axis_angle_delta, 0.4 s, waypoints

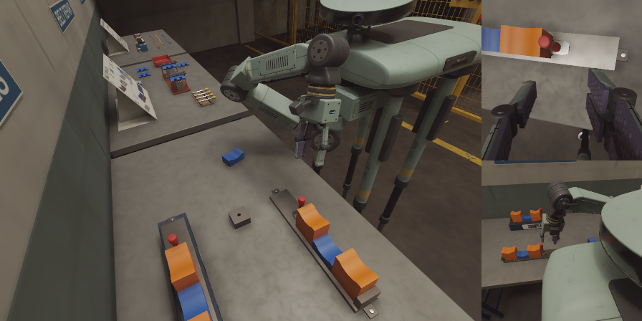R 434 190 190, 24 22 -95, 12 -97 -20, 50. Base. Camera 766 583 598, -25 -73 -64, -91 40 -9

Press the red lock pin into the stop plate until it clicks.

done
